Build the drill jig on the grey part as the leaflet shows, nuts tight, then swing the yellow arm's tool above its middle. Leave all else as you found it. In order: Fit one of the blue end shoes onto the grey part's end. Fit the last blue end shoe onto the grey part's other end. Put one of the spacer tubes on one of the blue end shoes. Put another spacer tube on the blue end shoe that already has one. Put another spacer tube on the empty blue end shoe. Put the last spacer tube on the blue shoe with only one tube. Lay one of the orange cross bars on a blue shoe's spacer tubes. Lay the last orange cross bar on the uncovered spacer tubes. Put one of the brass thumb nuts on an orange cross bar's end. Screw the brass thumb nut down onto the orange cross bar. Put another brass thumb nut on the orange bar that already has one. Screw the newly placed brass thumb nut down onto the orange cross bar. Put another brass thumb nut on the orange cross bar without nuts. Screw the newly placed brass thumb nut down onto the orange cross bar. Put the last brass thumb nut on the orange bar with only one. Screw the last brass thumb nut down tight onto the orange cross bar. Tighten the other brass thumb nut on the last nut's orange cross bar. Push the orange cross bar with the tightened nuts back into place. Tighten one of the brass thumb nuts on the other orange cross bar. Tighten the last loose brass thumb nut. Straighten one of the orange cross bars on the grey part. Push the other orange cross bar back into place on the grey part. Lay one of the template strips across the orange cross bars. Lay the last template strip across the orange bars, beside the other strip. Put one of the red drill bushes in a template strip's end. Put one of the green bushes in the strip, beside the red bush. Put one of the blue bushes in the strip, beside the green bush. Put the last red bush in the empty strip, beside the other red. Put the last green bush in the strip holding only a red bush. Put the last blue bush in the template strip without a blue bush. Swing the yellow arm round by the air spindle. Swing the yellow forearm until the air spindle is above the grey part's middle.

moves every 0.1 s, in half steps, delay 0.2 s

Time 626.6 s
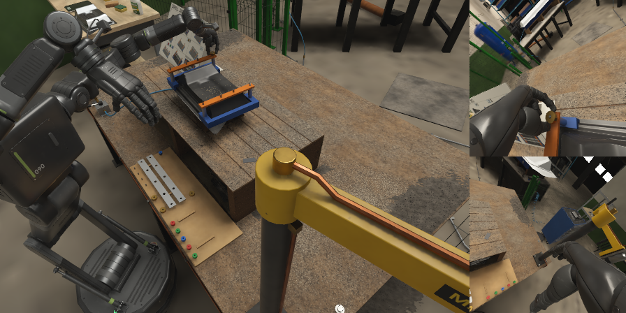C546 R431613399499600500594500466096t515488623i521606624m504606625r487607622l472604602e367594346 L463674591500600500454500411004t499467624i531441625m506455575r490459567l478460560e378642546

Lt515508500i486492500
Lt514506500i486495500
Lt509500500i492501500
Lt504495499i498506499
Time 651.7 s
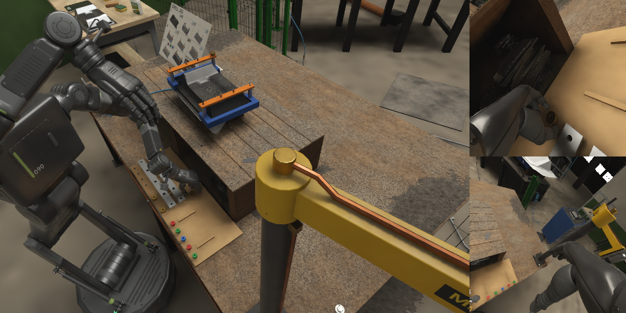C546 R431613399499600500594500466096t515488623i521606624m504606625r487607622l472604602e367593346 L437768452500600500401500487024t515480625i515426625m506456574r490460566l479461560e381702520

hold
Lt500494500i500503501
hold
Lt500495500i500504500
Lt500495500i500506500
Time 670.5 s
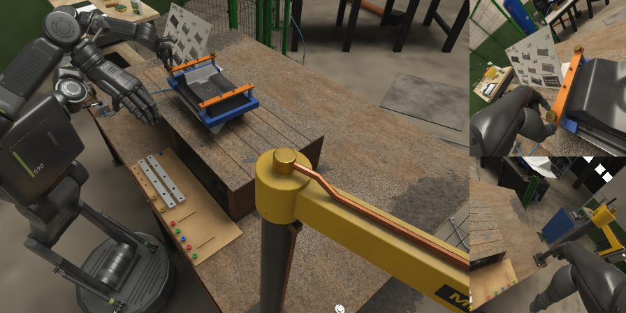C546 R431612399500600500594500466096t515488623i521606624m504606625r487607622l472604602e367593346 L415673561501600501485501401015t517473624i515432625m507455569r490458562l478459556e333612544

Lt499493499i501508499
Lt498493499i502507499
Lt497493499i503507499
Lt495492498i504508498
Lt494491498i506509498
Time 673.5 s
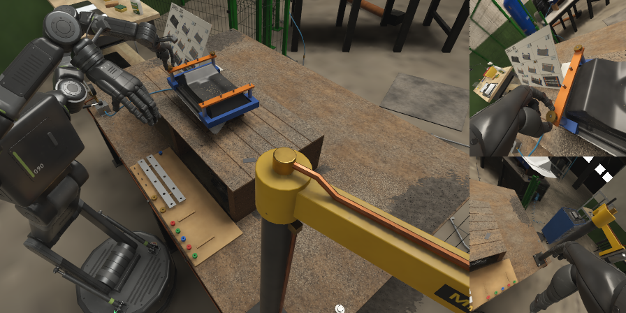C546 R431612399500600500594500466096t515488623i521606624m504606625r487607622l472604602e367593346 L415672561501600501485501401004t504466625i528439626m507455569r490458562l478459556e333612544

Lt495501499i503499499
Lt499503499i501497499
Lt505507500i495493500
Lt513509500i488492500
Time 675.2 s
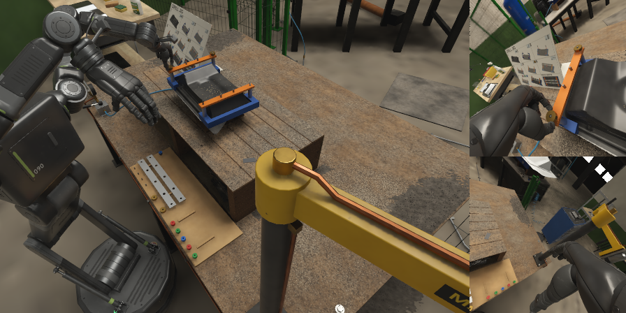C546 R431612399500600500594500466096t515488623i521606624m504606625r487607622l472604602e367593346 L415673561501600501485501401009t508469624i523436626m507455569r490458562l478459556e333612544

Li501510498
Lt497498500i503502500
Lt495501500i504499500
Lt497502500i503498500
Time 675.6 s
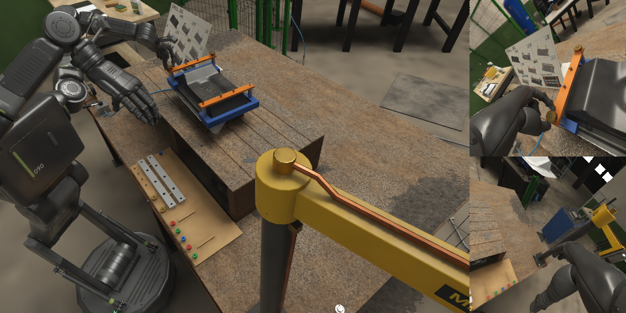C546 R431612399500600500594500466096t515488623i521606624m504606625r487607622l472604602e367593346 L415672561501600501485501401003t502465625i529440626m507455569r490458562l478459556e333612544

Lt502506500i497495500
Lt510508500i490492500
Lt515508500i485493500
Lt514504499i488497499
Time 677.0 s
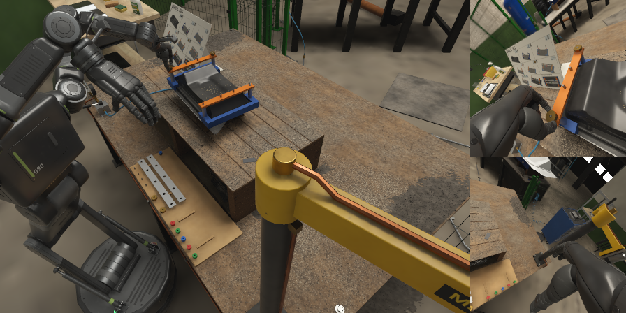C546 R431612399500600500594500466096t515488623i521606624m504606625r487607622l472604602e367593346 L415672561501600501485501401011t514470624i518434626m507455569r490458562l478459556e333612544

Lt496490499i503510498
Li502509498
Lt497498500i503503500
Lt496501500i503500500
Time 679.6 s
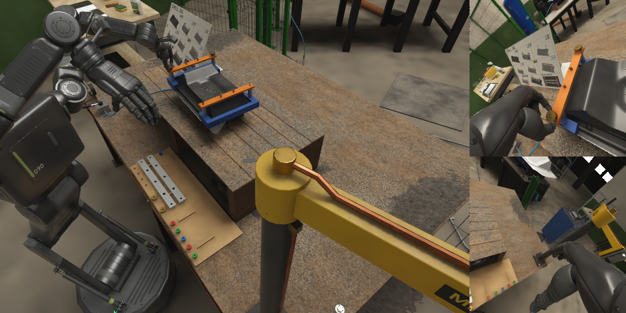C546 R431612399500600500594500466096t515488623i521606624m504606625r487607622l472604602e367593346 L415673561501600501485501401012t512471624i519434626m507455569r490458562l478459556e333612544

Lt504502500i496498500
Lt505501500i495499500
Lt504499500i497501500
Lt502496500i499504500
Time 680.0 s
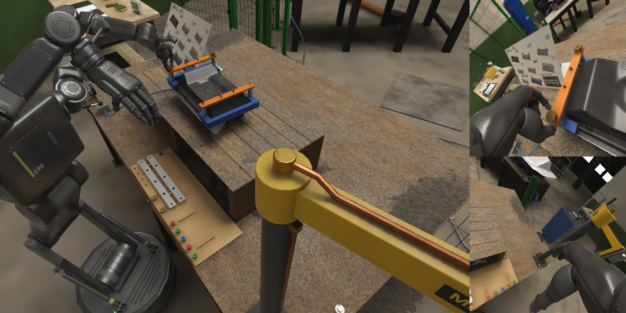C546 R431613399500600500594500466096t515488623i521606624m504606625r487607622l472604602e367593346 L415673561501600501485501401018t514475624i517430625m507455569r490458562l478459556e333612544

Lt501492499i501508499
Lt500491499i501510499
Lt498492499
hold
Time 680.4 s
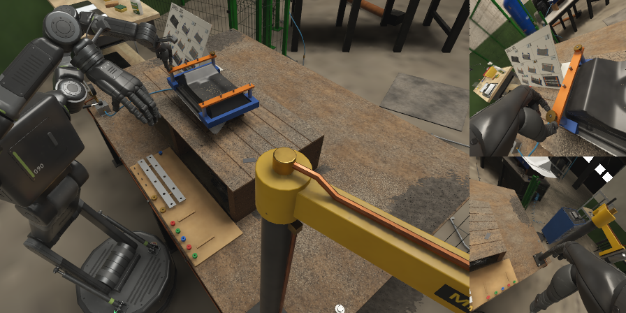C546 R431612399500600500594500466096t515488623i521606624m504606625r487607622l472604602e367593346 L415673561501600501485501401012t517471624i515434625m507455569r490458562l478459556e333612544

hold
hold
Lt499493498i502507498
hold
Lt498493498
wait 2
Lt499500500i501500500
Lt499503500i500497500
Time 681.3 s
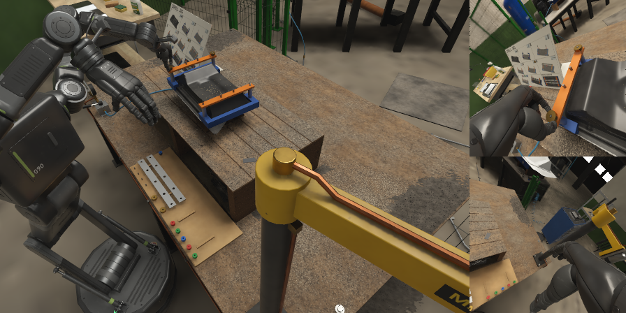C546 R431612399500600500594500466096t515488623i521606624m504606625r487607622l472604602e367593346 L415673561501600501485501401011t515471624i516434625m507455569r490458562l478459556e333612544

Lt499504500i500496500
Lt500503500
Lt502502500i499498500
Li498500500
Lt502500500
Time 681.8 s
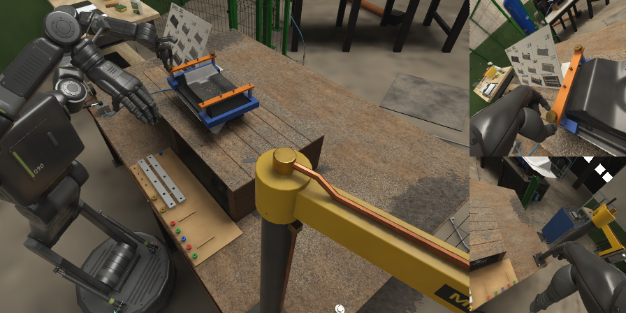C546 R431612399500600500594500466096t515488623i521606624m504606625r487607622l472604602e367593346 L415673561501600501485501401018t516475625i516430625m507455569r490458562l478459556e333612544

Lt501497500i499503500
Lt501493499i501506499
Lt500491499i501509499
Lt498492499i501509499
hold
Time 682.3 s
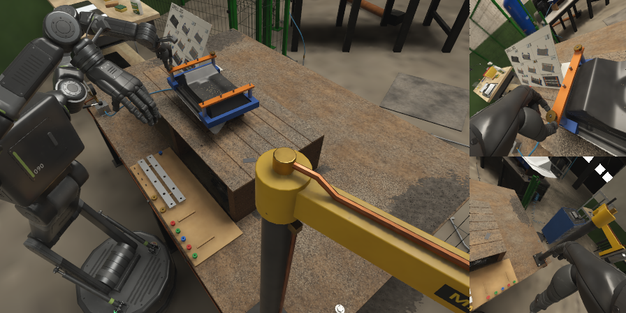C546 R431612399500600500594500466096t515488623i521606624m504606625r487607622l472604602e367593346 L415673561501600501485501401012t517471624i515434625m507455569r490458562l478459556e333612544

hold
hold
hold
Lt499493498
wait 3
Lt501493498i501507498
Lt501497499i501503499
Lt500502499i500498499
Lt500504500i500496500
hold
hold
Lt499501500
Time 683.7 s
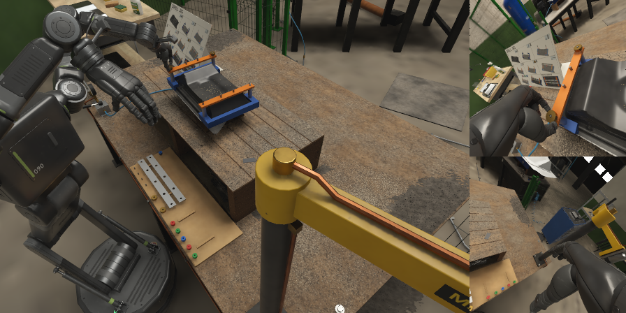C546 R431612399500600500594500466096t515488623i521606624m504606625r487607622l472604602e367593346 L415673561501600501485501401016t516474624i515431625m507455569r490458562l478459556e333612544

hold
Lt500499500
Lt500501500m500501504r500501502l500501501
Lt499501500r500502504l500502503
Lt499499500i500502500m499501504l501501504
Lt499495500i500506500
Lt500495500
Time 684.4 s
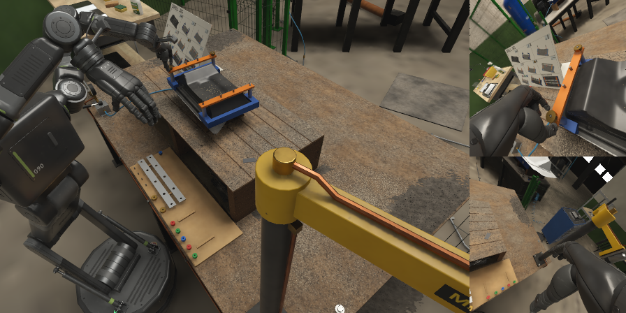C546 R431612399500600500594500466096t515488623i521606624m504606625r487607622l472604602e367593346 L415673561501600501485501401017t515476624i515430626m507456573r490459565l478461558e333612544

Lt500496500i500506500
Lt500499500i500503499
Lt501495499i501507498m500500498r500500499l500500498
Lm500500497r500500497
Lt501494499m500500497l500500497
Lm500500497r500500497
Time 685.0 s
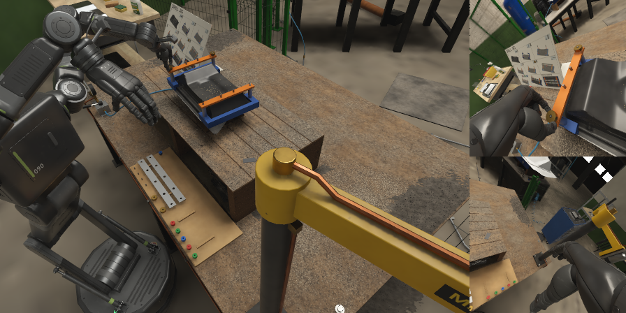C546 R431612399500600500594500466096t515488623i521606624m504606625r487607622l472604602e367593346 L415673561501600501485501401011t515472624i515435626m506457572r490460564l479461558e333612544

Lm500500497r500500497l500500498
Lm500500497r500499498l500499498
hold
hold
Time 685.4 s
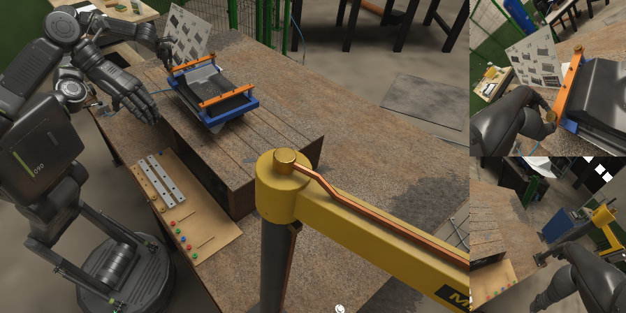C546 R431612399500600500594500466096t515488623i521606624m504606625r487607622l472604602e367593345 L415673561501600501485501401011t515471625i515435626m506456568r490459561l478460555e333612544

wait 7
Lt500496499i500504499m500500501r500500501l500500501
Lt500503500i500497500m500500502r500500502l500500502
Lt500505500i500495500m500500503r500500503
Lm500500503l500500502
Lt501502500i499498500m500500503r500500502
Lt502501500r500500502l500500502
hold
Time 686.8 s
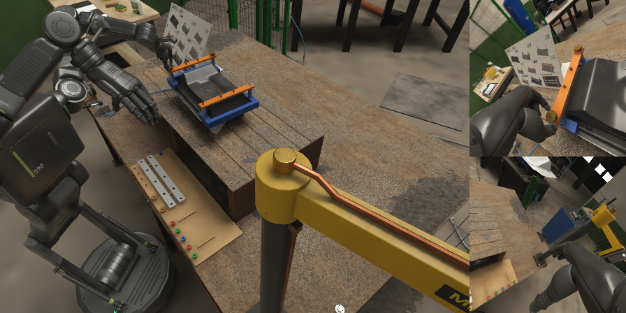C546 R431612399500600500594500466096t515488623i521606624m504606625r487607622l472604602e367593345 L415673561501600501485501401018t515476625i515430626m506457572r491459564l478460558e333612544

Lt501497500i500503500m500499501r500500502
Lt500493499i500507499m500499502l501500501
Lt500490499i501510499
Lt498492499i501508499
Li501507499
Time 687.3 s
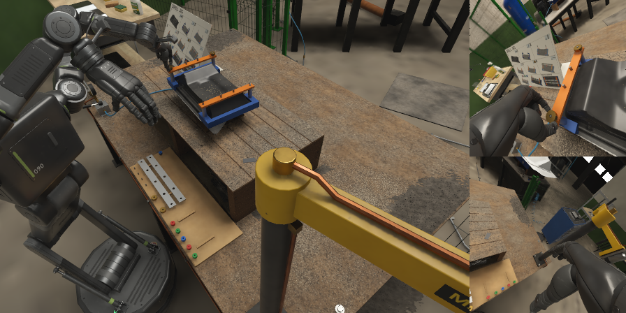C546 R431612399500600500594500466096t515488623i521606624m504606625r487607622l472604602e367593346 L415673561501600501485501401011t516471624i515434626m506456574r491459566l479460560e333612544

Lt497494499i503507499r500500501
Lt495493498i504508498l500500501
Lt494492499i505508498m500500501
Lt494491499i506509498
Lt495490499i506509498
Lt496490499i504510498
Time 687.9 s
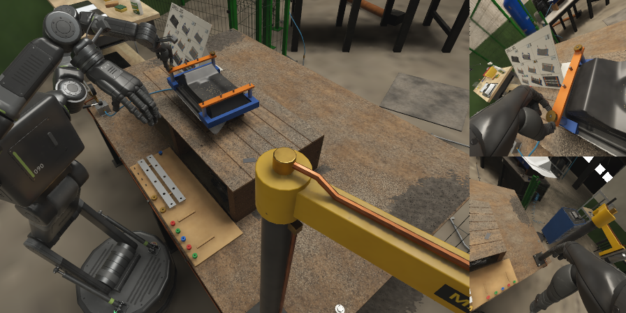C546 R431612399500600500594500466096t515488623i521606624m504606625r487607622l472604602e367593346 L415673561501600501485501401010t510470625i520435626m506456575r491459567l479460560e333612544

Lt498490499i502510498
Lt496497500i503503500
Lt495500500i503500500
Lt495502500i504498500
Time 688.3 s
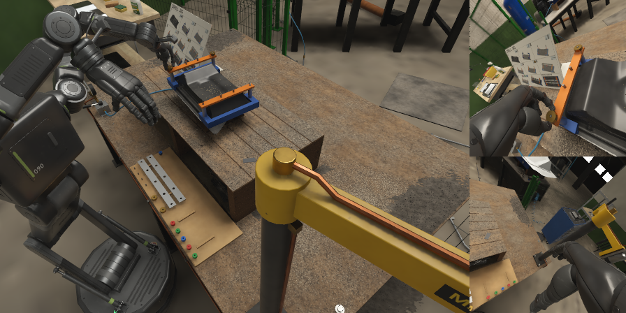C546 R431612399500600500594500466096t515488623i521606624m504606625r487607622l472604602e367593346 L415673561501600501485501401003t503465625i529440626m506456575r491459567l479460561e333612544

Lt499505500i500496500
Lt506507500i494493500
Lt514508500i487492500
Lt516507500i485495500
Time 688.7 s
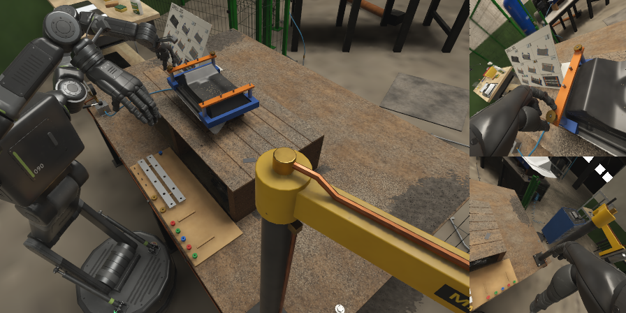C546 R431612399500600500594500466096t515488623i521606624m504606625r487607622l472604602e367593346 L415673561501600501485501401007t499468625i531437626m506456575r491459567l479460561e333612544

Lt511502499i490499499
Lt505497499i496505499
Lt502492499i500508499
Lt501491499i501509499
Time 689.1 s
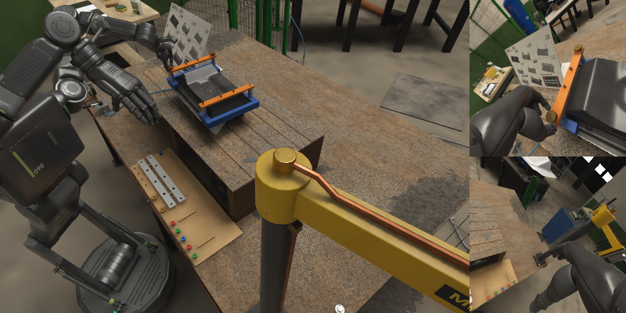C546 R431612399500600500594500466096t515488623i521606624m504606625r487607622l472604602e367593346 L415673561501600501485501401016t516474625i515431625m506456575r491459567l479460561e333612544

Lt499493499
Lt497494499
Lt496494499i503507499
Lt494493499i505507499
Lt493492498i506508498
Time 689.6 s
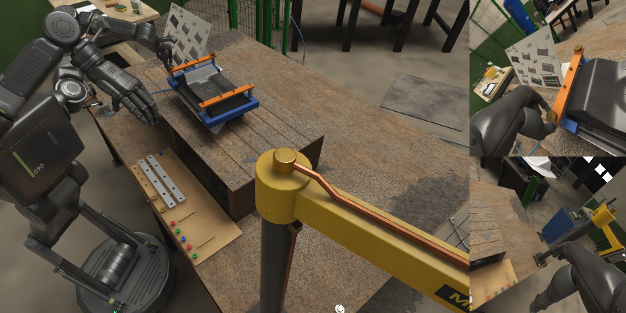C546 R431612399500600500594500466096t515488623i521606624m504606625r487607622l472604602e367593346 L415673561501600501485501401011t515471625i515435626m506456575r491459567l479460561e333612544

Lt494490499i506509498
Lt495490499i505510498
Lt497490499i503510498
Lt499491499i501509498
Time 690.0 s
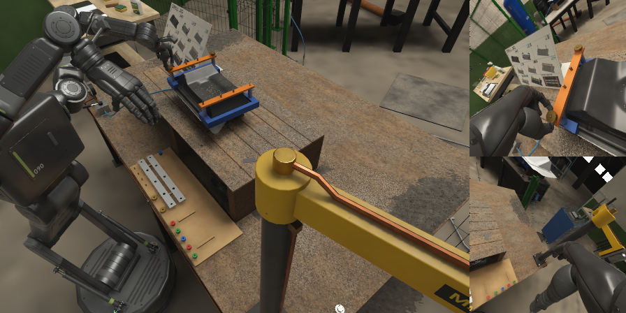C546 R431612399500600500594500466096t515488623i521606624m504606625r487607622l472604602e367593346 L415673561501600501485501401007t506468625i524437626m506456575r491459567l479460561e333612544

Lt496499500i503502500
Lt495502500i504499500
Lt497504500i503497500
Lt503507500i497494500
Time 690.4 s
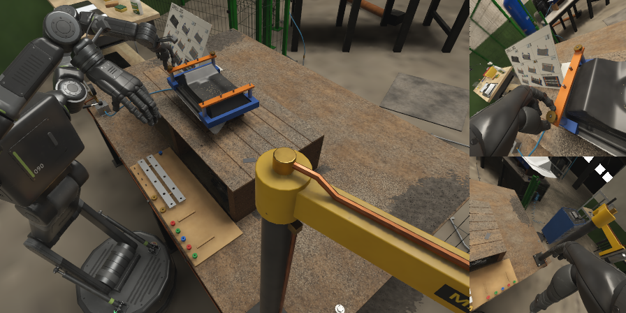C546 R431613399500600500594500466096t515488623i521606624m504606625r487607622l472604602e367593346 L415673561501600501485501401002t500465625i530440626m506456575r491459567l479460561e333612544

Lt511508500i490492500
Lt516508500i485493500
Lt513504500i487497500
Lt507499499i493502499
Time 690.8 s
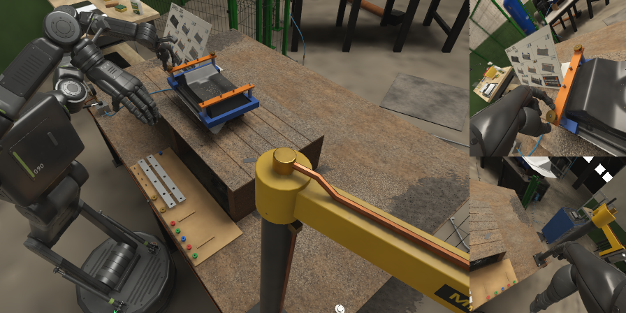C546 R431612399500600500594500466096t515488623i521606624m504606625r487607622l472604602e367593345 L415673561501600501485501401014t506472625i524432626m506456575r491459567l479460561e333612544

Lt503493499i499507499
Lt501491499i501509499
Lt499493499i501508499
Lt498494499
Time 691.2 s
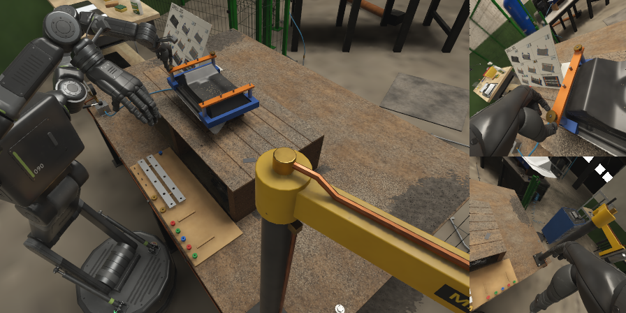C546 R431612399500600500594500466096t515488623i521606624m504606625r487607622l472604602e367593346 L415673561501600501485501401012t516472624i515434625m506456575r491459567l479460561e333612544

Lt496494499i502507499
Lt495493499i504507499
Lt494492498i506508498
Lt494491498i506509498
Lt494490499i505510498
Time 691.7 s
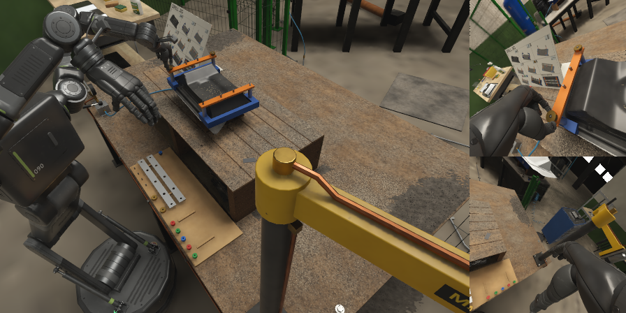C546 R431613399500600500594500466096t515488623i521606624m504606625r487607622l472604602e367593346 L415673561501600501485501401010t512471625i518435626m506456575r491459567l479460561e333612544

Lt496490499i504510498
Lt498490499i502510498
Lt496498500i503503500
Lt495501500i503499500
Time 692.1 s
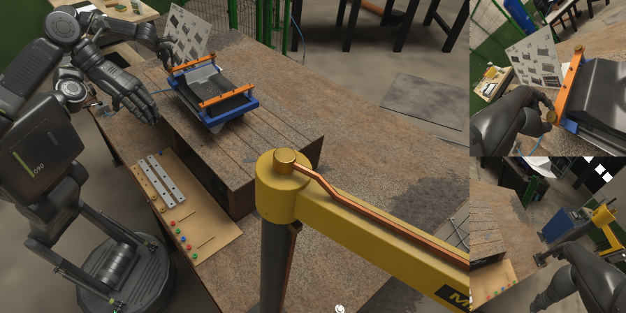C546 R431612399500600500594500466096t515488623i521606624m504606625r487607622l472604602e367593346 L415673561501600501485501401004t503466625i528439626m506456575r491459567l479460561e333612544

Lt495503500i503498500
Lt500505500i499495500
Lt508508500i493493500
Lt515508500i486493500
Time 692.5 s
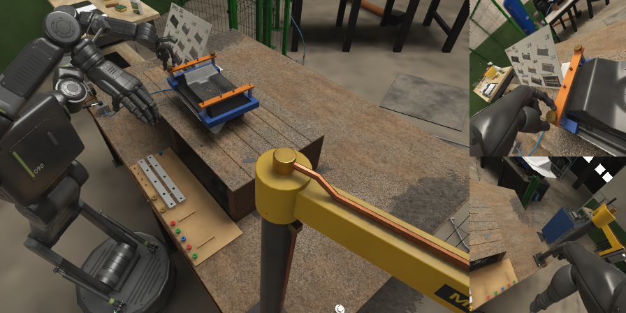C546 R431613399500600500594500466096t515488623i521606624m504606625r487607622l472604602e367593345 L415673561501600501485501401005t497467625i531438626m506456575r491459567l479460561e333612544

Lt516506500i486495500
Lt510501499i491500499
Lt504495499i497505499
Lt501492499i500509499
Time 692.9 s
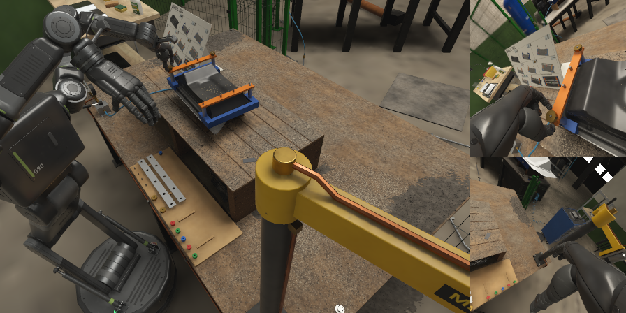C546 R431612399500600500594500466096t515488623i521606624m504606625r487607622l472604602e367593346 L415673561501600501485501401017t514475625i516430626m506456575r491459567l479460561e333612544

Lt499492499i501509499
hold
Lt497494499i502507499
Lt496493499i504507499
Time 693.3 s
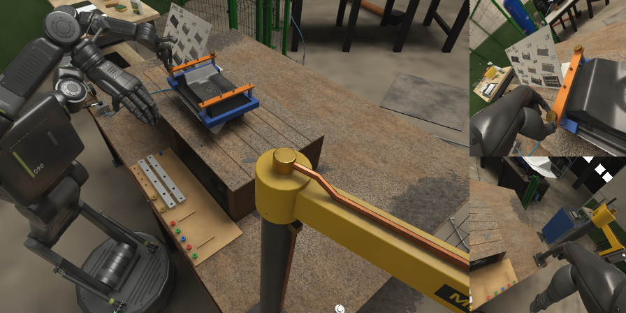C546 R431612399500600500594500466096t515488623i521606624m504606625r487607622l472604602e367593346 L415673561501600501485501401011t516471625i515435626m506456575r491459567l479460561e333612544

Lt494492499i505507498
Lt494491499i506508498
Lt494490499i505509498
L501500496t496490499i505510498
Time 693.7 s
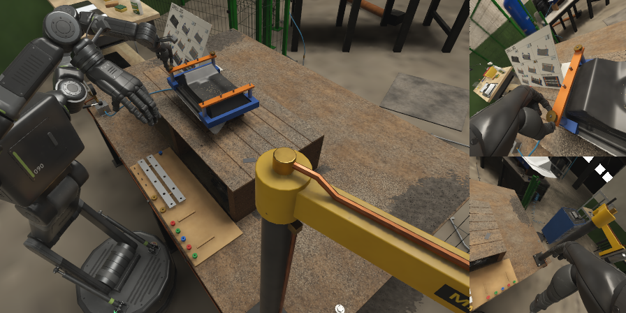C546 R431612399500600500594500466096t515488623i521606624m504606625r487607622l472604602e367593346 L415673561501600501485501401009t509470625i521435626m506456575r491459567l479460561e333612544

Lt497490499i503510498
Lt496497500i503504500
Lt496500500i503501500
Lt495502500i504499500
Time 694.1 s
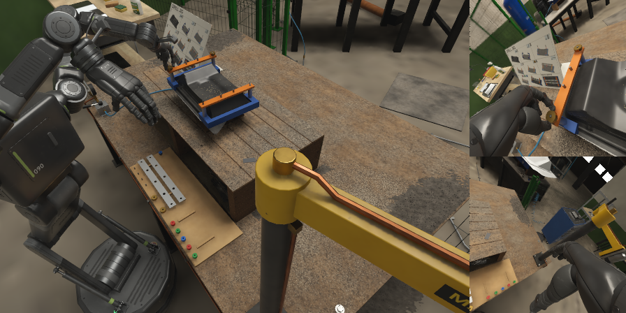C546 R431612399500600500594500466096t515488623i521606624m504606625r487607622l472604602e367593346 L415673561501600501485501401002t502465625i529440626m506456575r491459567l479460561e333612544

Lt498504500i502497500
Lt504507500i495493500
Lt512509500i488492500
Lt516507500i484494500
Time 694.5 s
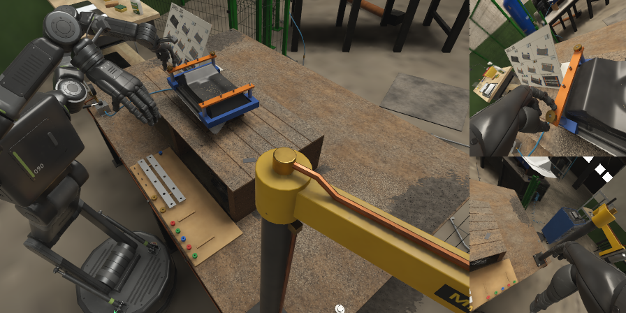C546 R431612399500600500594500466096t515488623i521606624m504606625r487607622l472604602e367593346 L415673561501600501485501401008t499469625i530436626m506456575r491459567l479460561e333612544

Lt513503499i489498499
Lt507497499i495503499
Lt502493499i500508499
Lt500491499i501509499
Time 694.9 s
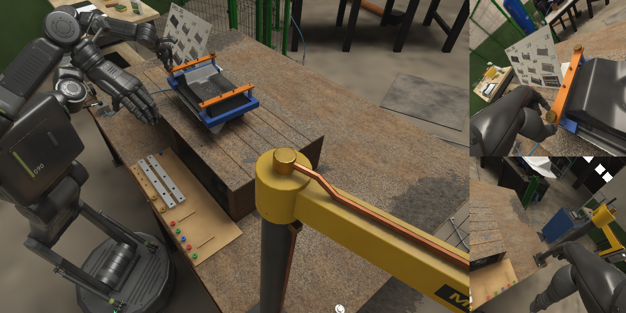C546 R431612399500600500594500466096t515488623i521606624m504606625r487607622l472604602e367593346 L415673561501600501485501401015t516474624i515432625m506456575r491459567l479460561e333612544

Lt498493499
Li501507499
Lt496494499i503507499
Lt495493499i505507499
Lt494492499i506508498
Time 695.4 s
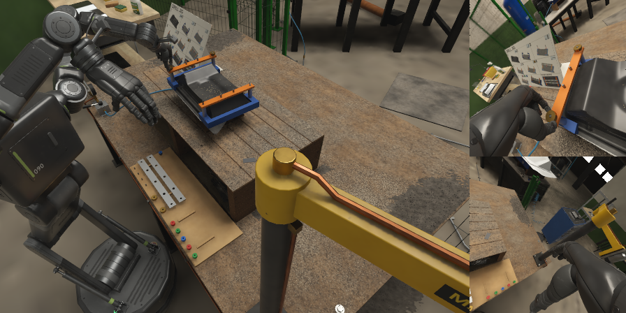C546 R431613399500600500594500466096t515488623i521606624m504606625r487607622l472604602e367593346 L415673561501600501485501401011t515471625i515435626m506456575r491459567l479460561e333612544

Lt494491499i506509498
Lt495490499i505510498
Lt496490499i503510498
Lt498490499i501509498
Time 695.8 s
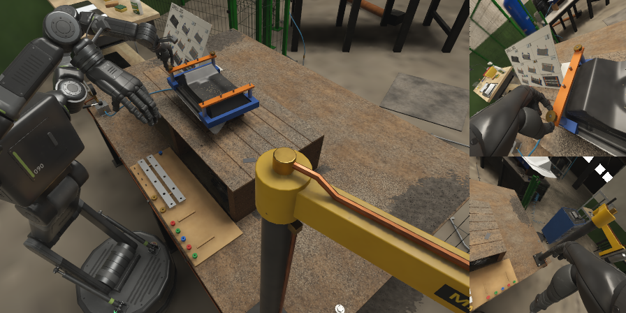C546 R431612399500600500594500466096t515488623i521606624m504606625r487607622l472604602e367593346 L415673561501600501485501401008t507469625i524437626m506456575r491459567l479460561e333612544

Lt496498500i503502500
Lt495501500i504499500
Lt496503500i503498500
Lt501506500i498495500
